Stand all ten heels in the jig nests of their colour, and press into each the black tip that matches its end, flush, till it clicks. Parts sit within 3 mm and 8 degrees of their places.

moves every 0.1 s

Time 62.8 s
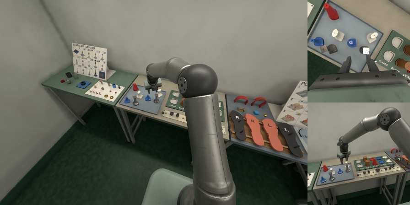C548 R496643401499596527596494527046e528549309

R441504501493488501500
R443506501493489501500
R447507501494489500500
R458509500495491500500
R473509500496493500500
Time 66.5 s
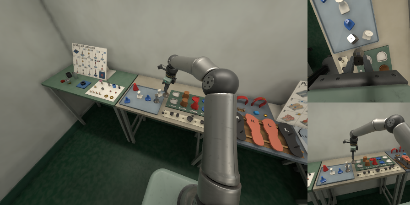C548 R527641405488599506549500587026e553557317

R544528502500488500500
R532526502501491500500
R520521501501494500500
R509511500500497500500
hold
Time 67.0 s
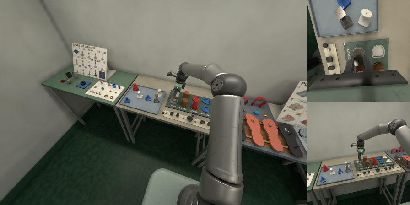C548 R542653405487599505536500593026e563563319

hold
hold
R500507500501499499500
R500514500
R499515500
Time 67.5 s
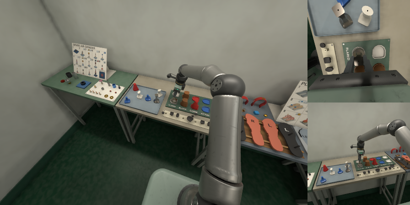C548 R543657405488599505535499594026e562563319

R500512500
R500507499
hold
hold
R500501500500499500515
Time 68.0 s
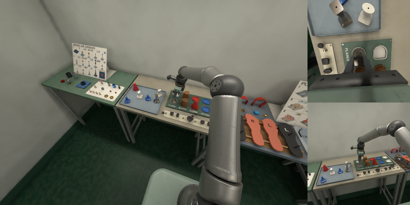C548 R542659405487599505535499594029e563564320

hold
R500500500
hold
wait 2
R499486500500504500500
R495472501500509500495
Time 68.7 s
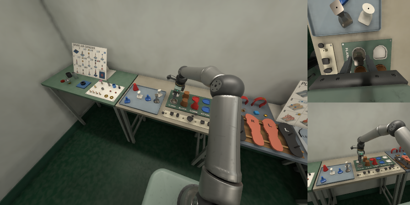C548 R542657405487599506536499593041e562563319

R479469503500518500500
R460476506499526500500
R447488508499528500500
R442499508500527500500
R441506508500526500500
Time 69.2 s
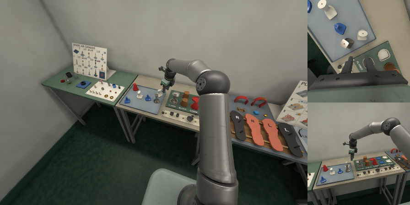C548 R520647409491599510573500568036e546560319

R441509509500525500500
R443511509500524500500
R447513507500523500500
R459513505501519500500
R473512504501514501500
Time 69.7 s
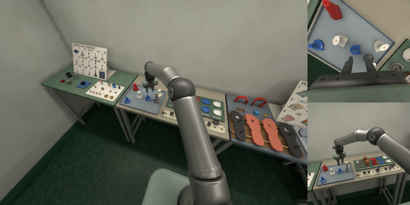C548 R492653413496599513595499531036e524570324

R488507502501507501500
R497502500500502500500
hold
hold
R500510501
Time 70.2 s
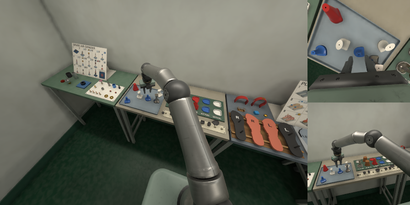C548 R488655414497599513597500525036e521573324

R500519502500499500500
R500523503
R500520502500499501500
R500519501
R500515501
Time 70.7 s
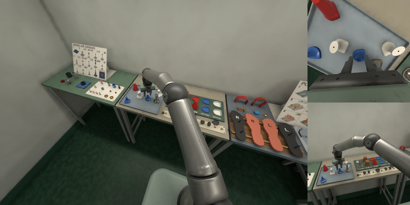C548 R488666415496599513596501526036e521578327

R500509500
R500502500501500500464
hold
hold
hold
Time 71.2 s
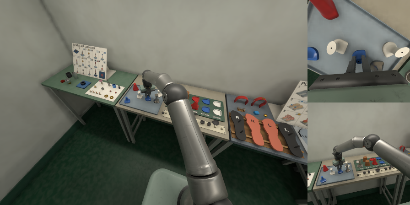C548 R488668415496599514596500526017e521579327

hold
hold
R500495500
R501488499
R503479492500502500500
R506470484499504500500
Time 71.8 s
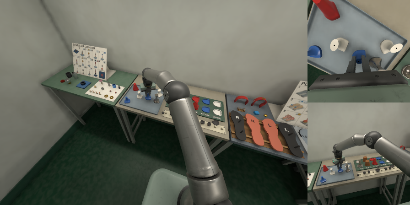C548 R489661412496599514597501524017e522575325

R511459477499505500500
R517454473500506499500
R527456472500508499500
R537463473499508500500
R548474478499508500500
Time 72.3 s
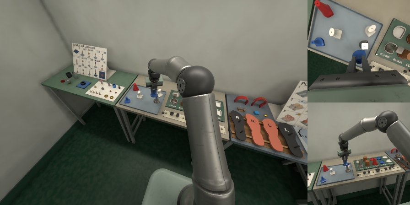C548 R503639398498599514599500511017e529550311

R555484483499508500500
R559494487499508500500
R561500491500508500500
R561503493500507500500
R561505493500506500500
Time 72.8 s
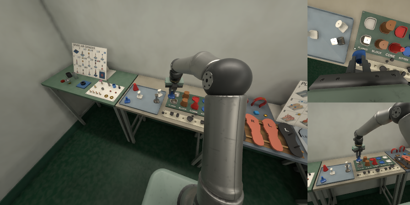C548 R536638392500599514600501497017e542541302

R560505493500506500500
R560505493500507499500
R560505494500507499500
R561505494500507500500
R561505493500507500500e527503499
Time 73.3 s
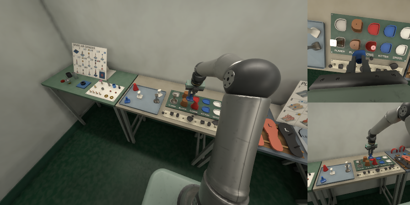C548 R570640387502599514599500484017e555540300

R560507493500507500500
R559511493500507500500
R557517494500507500500
R549528495500508499500
R538536496501508499500
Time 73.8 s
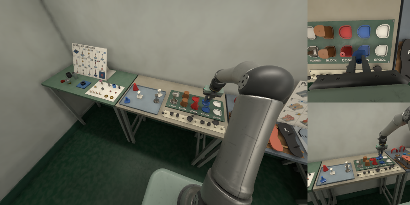C548 R599651383504599514595500470017e569546302

R522534498501506500500
R509527499500504500500
R502515500
hold
hold
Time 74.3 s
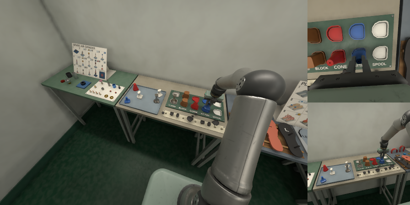C548 R604661383505599514594500465017e573551306

hold
R499507500500499500500
R499513499500498501500
R499515500
R499512500
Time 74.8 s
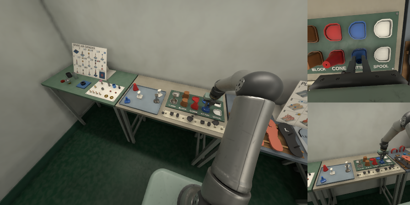C548 R603666383504599514594501467017e574553307

R499507500
hold
hold
R500501500500500500515
hold
hold
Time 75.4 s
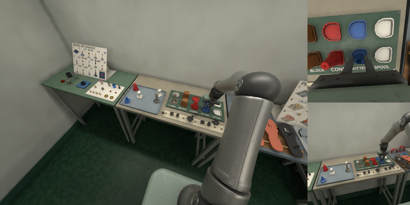C548 R603667383504599514594500467032e574554308

hold
hold
hold
R500487500500499500500
R497472501500498500500
R487462503500496500500
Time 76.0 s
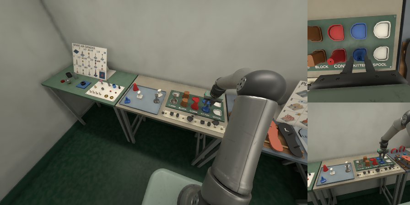C548 R602659383504599514595501469032e573551306

R475460506500494500514
R462467509499493500500
R451478511499493500500
R445489513500493500500
R444494513500494500500
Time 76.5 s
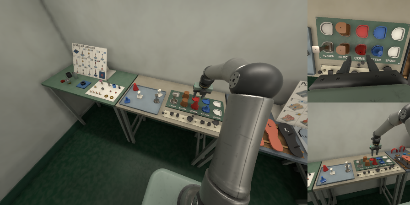C548 R578646389502599514598500482046e562544303

R444498514500494500500
R443500514500494500500
R444500513500495500500
R444499513500495500500
R444499514500494500500
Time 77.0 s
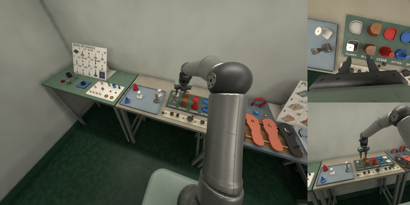C548 R547645397501599514600500492046e549546307

R443500513500494500500
R443500513500494500500
R444500513500494500500
R446501513500494500500
R450503512500495500500
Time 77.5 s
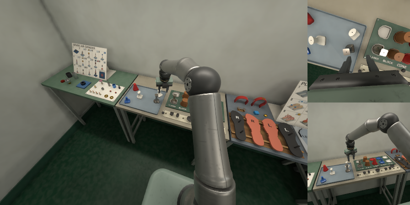C548 R516645405500599514600500504046e536553314

R462506509500496500500
R475507506501497501500
R488505503501498501500
R497502501
hold
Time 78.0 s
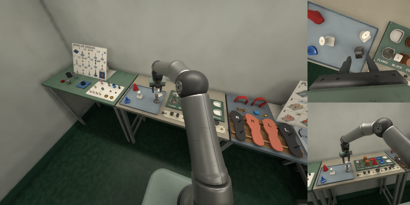C548 R507648407499599514600500507046e530558317

hold
R500509500
R500519501
R500523501
R500521501
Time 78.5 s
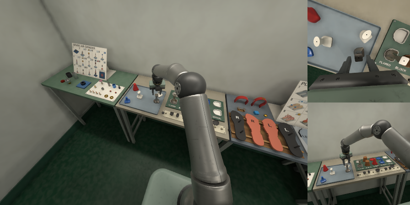C548 R507655408499599514600500507046e530561319

R500518501
R500515501
R500509500
R500502500500500500460
R500499500500500500460
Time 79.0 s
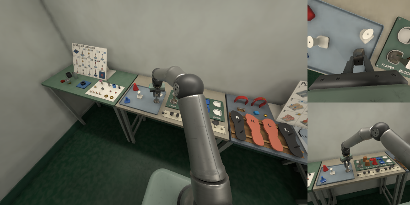C548 R507661408499599514600500507026e530564321

R500500500500500500472
hold
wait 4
R500494500
R501488501
R510483505500504500500
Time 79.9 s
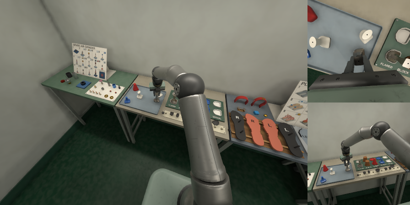C548 R507657408499599514600500507025e530563320

R523482510500508500500
R537483516500511500500
R547487520500513500500
R552493522500514500500
R553497523500514500500
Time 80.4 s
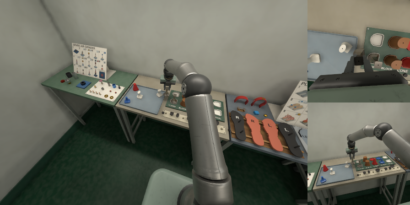C548 R531650418502599514599500483025e537565323

R552501523500514500500
R548504521500513500500
R537506516500510500500
R524507510500507500500
R511505505
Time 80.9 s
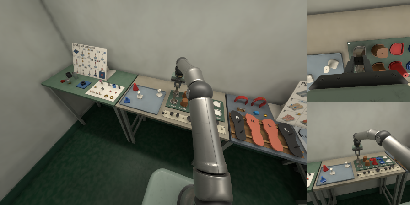C548 R551653426504599513594501465025e546578329

R503501502501501499500
hold
R500500500500500500500
R500501500
hold
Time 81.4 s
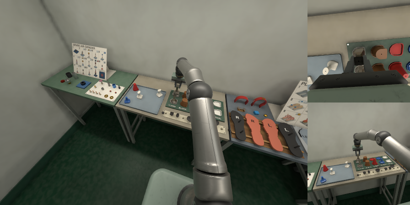C548 R551653427505599513594500465025e546579330

hold
hold
R499506499
R499513499500499499500
R499515500
R500512500
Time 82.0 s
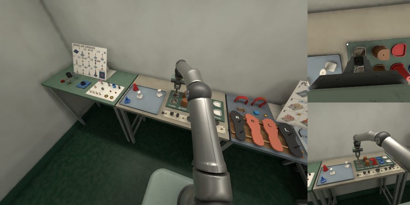C548 R551658426505599513594499465025e546580330

R500506500
R500502500
hold
hold
R500500500500500500515
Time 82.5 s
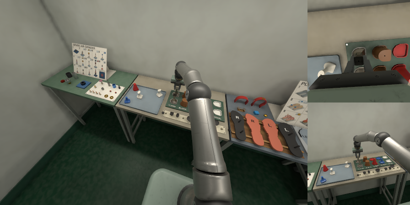C548 R551659426505599513594500465030e546581330

hold
hold
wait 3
R499488497501499500500
R496475494503497501509
R481467492508493501500
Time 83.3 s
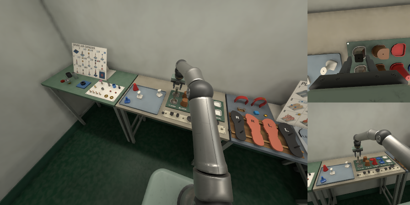C548 R550654425505599515595501467049e546575328

R464470493512489501500
R449479499513488500500
R444491507512490500500
R441500512511491500500
R441501514511491500500
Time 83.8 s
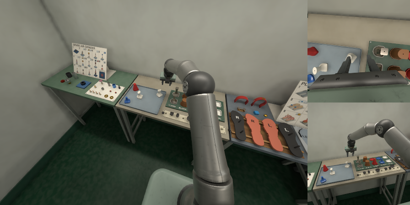C548 R524645427499593538599506487049e536561320

R441502514511491499500
R442503515511491499500
R441503514511492500500
R441503514511492500500
R441504514511491499500
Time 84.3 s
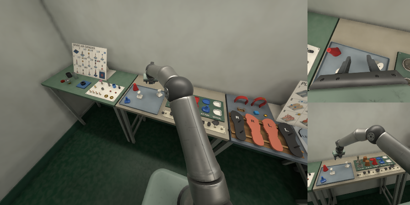C548 R491646435493583555600505505049e520567321

R443504514511491499500
R444505515511492500500
R448505514511492500500
R460507512509493499500
R474508510506495499500
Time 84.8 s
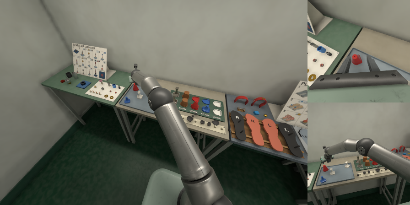C548 R462649443485571568598501521049e506582323

R489505506503498500500
R497502502
R500499500
hold
R500501500
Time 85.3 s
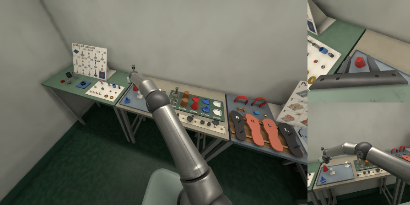C548 R459651444483570570597500523049e504586324

R500508502500498500500
R499516505500497500500
R499520507500497500500
R497519506
R499516505
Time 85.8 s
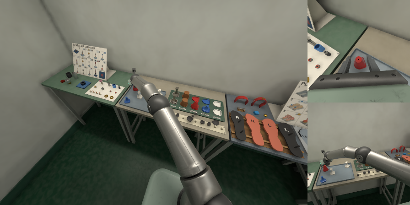C548 R459660447481570569596500527049e505594326

R499513504
R499507502
R499503501500500500460
R500500500500500500460
R500500500500500500460
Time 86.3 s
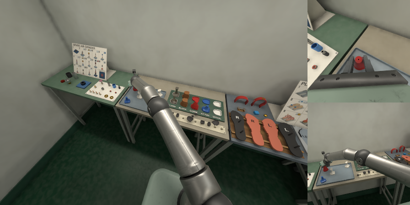C548 R458662448481570569596500527028e505598327

R500500500500500500490
R500500500500500500490
R500500500500500500490
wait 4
R500494500
R502488499
R513482497500502500500
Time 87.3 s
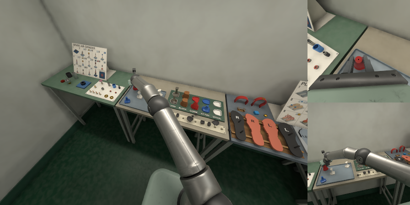C548 R459659448481570569596500526028e505596327

R525479494499505500500
R540478490499508500500
R551480487498510500500
R557482486498511500500
R558484486499511500500
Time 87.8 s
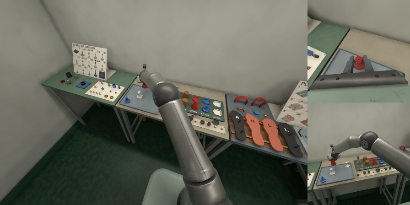C548 R484648441493571570600501510028e511573321

R558487486499510499500
R559488486499510499500
R560489486499511500500
R558488486499511500500
R558488486499510499500
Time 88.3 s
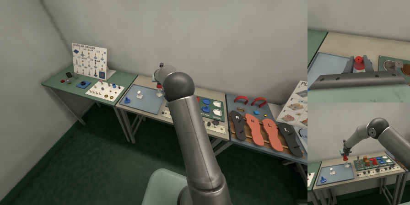C548 R517641433507572569599500490028e518557313

R559488485500510500500
R559488485500510500500
R558489485499510499500
R559490486499511499500
R559491486499511500500
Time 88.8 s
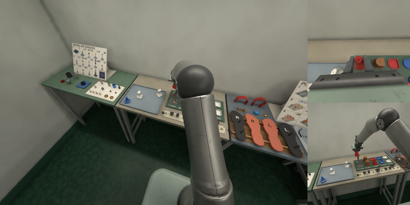C548 R550635424521572566596500470028e527548308

R559497485500511500500
R559505484500511500500
R556514486501512499500
R554523487501512499500
R547532488501511499500
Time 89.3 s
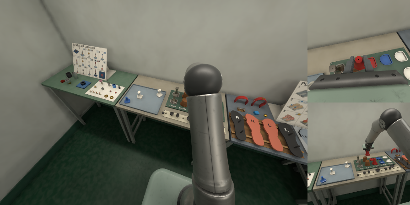C548 R581643416535572560587500450028e533548309

R541535489502510499500
R529531492502508499500
R518522495501505499500
R508511498
R502504499500501500500
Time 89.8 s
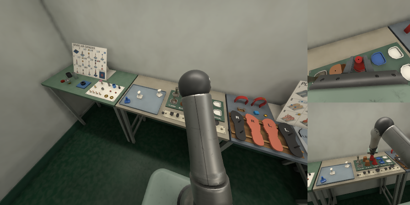C548 R592655412542570558581500442028e532557317

hold
hold
R500506500501500500500
R499512501502501499500
R499514501
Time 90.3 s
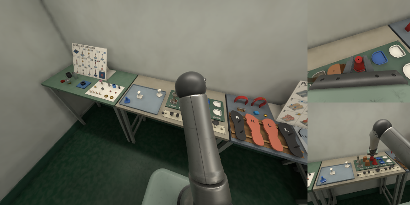C548 R592658413543569559581500441028e530560318

R500511500
R501507499
R500507499
hold
hold
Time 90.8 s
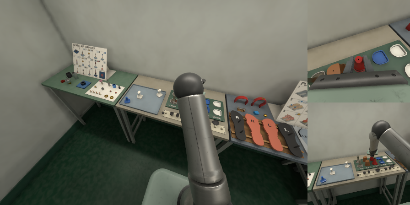C548 R592659413543568560581501441028e529562320

R500499500
R500490500
R501483500
R500482499
R500490500
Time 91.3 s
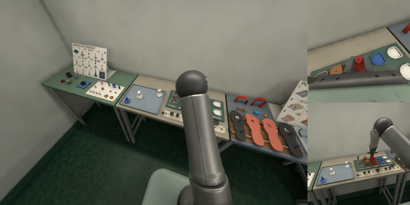C548 R592653412543569559581500441028e530558317

hold
R500499500
hold
hold
hold
R500507500
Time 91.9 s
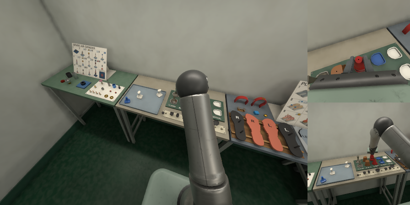C548 R592653412543569559581500441028e530557316

R500513500
R500515500
R500512500
R500510500
R500509500
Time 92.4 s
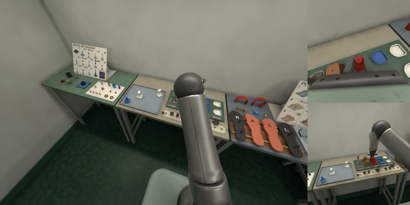C548 R592660412543569559581500441028e529561319

R499506500
hold
R500501500
hold
R500501500499500500515
hold
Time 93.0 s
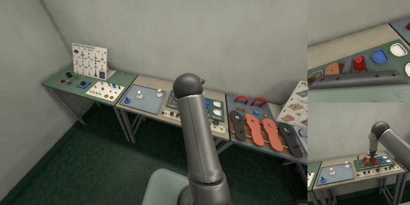C548 R592661412543569558581499441043e529562320

hold
hold
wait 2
R498487500500499500500
R493475501499498500497
R475475501497497501500
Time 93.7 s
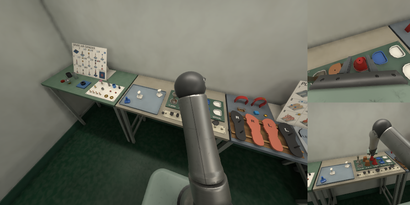C548 R591655413542569558581499442040e529558317

R455483502495496502500
R444489503494495503500e486488487
R442494503495495503500e485493490
R441498503495495502500e482497492
R440500503495496502500e482500494
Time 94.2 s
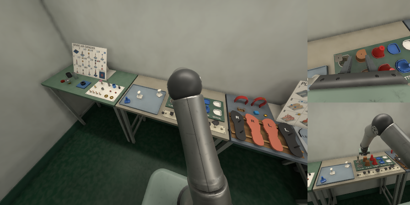C548 R562650414534576555586498450040e521553311

R441500504495496502500e483502495
R442500503496495502500e483503496
R440500503496495503500
R440500503495496503500
R441500503495496502500
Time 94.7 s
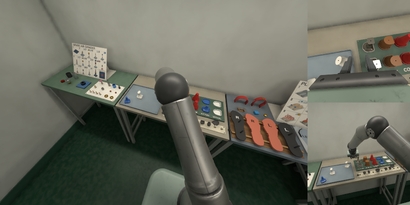C548 R528650417526582550590498457040e511555309

R441500503496495502500
R440500503496495503500
R441500503495495503500
R441500503495495502500
R442500503495495502500
